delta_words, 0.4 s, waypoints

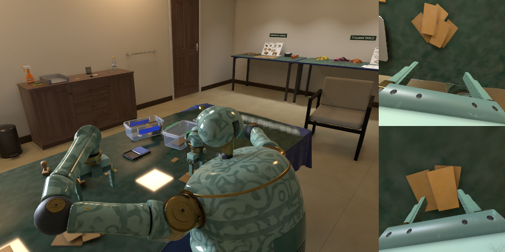R 30 758 1217, -1 100 -2, 64 2 77, 75. L -343 568 791, 0 100 0, 75 0 66, 110. Base. Camera 800, -1 38 93, 100 1 0

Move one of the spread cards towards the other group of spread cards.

R right 7 down 24 away 4 tipnear 1 tipleft 1 L right 0 B500500500
